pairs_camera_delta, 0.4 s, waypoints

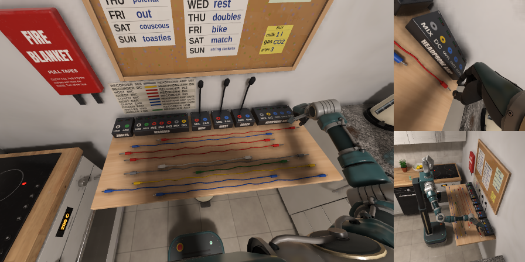R 525 -51 739, 43 53 73, -10 -78 62, 9, tips 15 30 124, 15 64 125, 6 43 75, -10 40 66, -22 39 60. Base. Head -7 52. Camera 1546, 0 -62 -78

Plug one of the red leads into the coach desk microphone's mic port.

position x=-3 y=+32 z=+50 rotation rx=+0.1 ry=-0.7 rz=-0.1 grip=+1 thumb thumb_x=+0 thumb_y=+0 thumb_z=+0 index index_x=+0 index_y=+1 index_z=+0 middle middle_x=+0 middle_y=+0 middle_z=+0 ring ring_x=+0 ring_y=+0 ring_z=+0 little little_x=+1 little_y=+0 little_z=+0 | base forward=+0 left=+0 turn_left=+0.0
